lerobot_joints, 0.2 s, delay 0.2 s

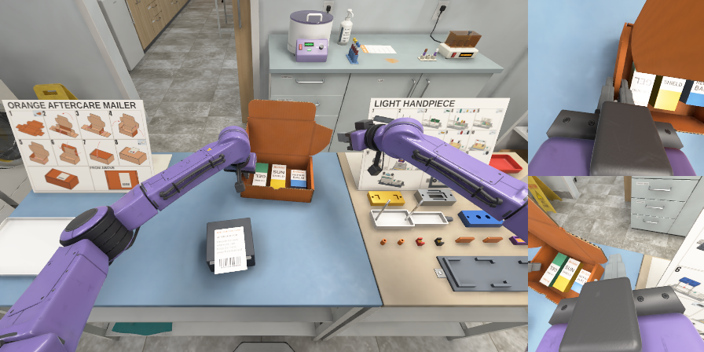R joints 79 58 97 92 -98 -40 25, 694 -245 172, 74 35 -57, 42 -91 0, 0. L joints 66 19 112 76 -101 -97 75, 641 69 56, 37 -3 -93, -10 -100 0, 13. Torso joints 775. Base. Head 0 49. Camera 127 0 629, 66 0 -75, 0 -100 0
{"right_j1.pos": 79.5, "right_j2.pos": 58.2, "right_j3.pos": 97.4, "right_j4.pos": 92.0, "right_j5.pos": -97.5, "right_j6.pos": -40.2, "right_j7.pos": 25.5, "right_grip.pos": 0, "left_j1.pos": 65.7, "left_j2.pos": 19.2, "left_j3.pos": 112.1, "left_j4.pos": 75.5, "left_j5.pos": -101.4, "left_j6.pos": -97.3, "left_j7.pos": 74.8, "left_grip.pos": 14, "t1.pos": 775.0, "forward.pos": 0.0, "left.pos": 0.0, "turn_left.pos": 0.0, "pan.pos": 0.1, "tilt.pos": 48.7}

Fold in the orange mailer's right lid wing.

{"right_j1.pos": 79.2, "right_j2.pos": 53.3, "right_j3.pos": 95.9, "right_j4.pos": 88.8, "right_j5.pos": -101.2, "right_j6.pos": -38.8, "right_j7.pos": 28.1, "right_grip.pos": 0, "left_j1.pos": 65.3, "left_j2.pos": 19.2, "left_j3.pos": 111.9, "left_j4.pos": 75.2, "left_j5.pos": -102.0, "left_j6.pos": -96.5, "left_j7.pos": 74.5, "left_grip.pos": 7, "t1.pos": 774.6, "forward.pos": -0.1, "left.pos": 0.0, "turn_left.pos": 0.0, "pan.pos": 0.0, "tilt.pos": 48.7}
